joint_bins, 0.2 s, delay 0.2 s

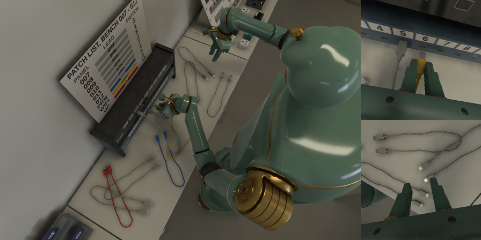R joints 18 51 -6 120 109 -127 31, 406 -338 175, 17 18 -97, 71 -71 -1, 33. L joints 25 -7 -43 88 3 -89 71, 527 -14 81, 70 1 -71, 1 -100 -1, 14. Torso joints 374. Base. Camera 202 357 998, 21 -35 -91, -88 -47 -2

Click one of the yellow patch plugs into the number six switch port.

128 128 128 128 128 128 128 76 131 127 130 124 130 128 126 0 128 128 128 128
